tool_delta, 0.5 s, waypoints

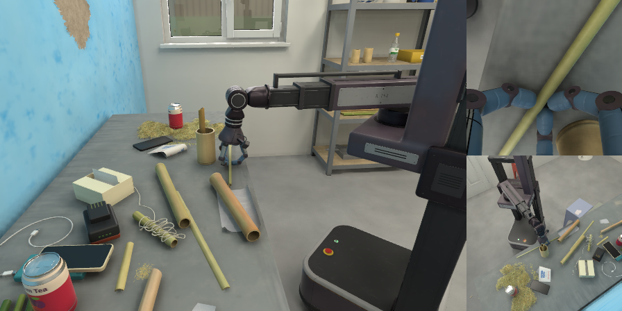R -21 492 984, -13 99 -1, -99 -13 -1, 13, tips 0 -18 133, 10 7 133, -11 7 133. Camera 1295, 0 42 91, 100 0 0

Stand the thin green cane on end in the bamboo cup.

R500500501500500500487t500511493i488492490m512492489
